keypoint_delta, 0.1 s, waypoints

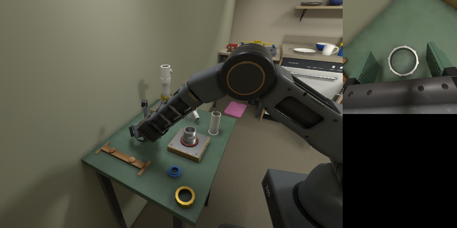R -134 455 578, -32 58 75, 92 -1 39, 89. Camera 513, -1 55 84, 100 1 0

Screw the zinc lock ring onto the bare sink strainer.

R497521508506501502494500498
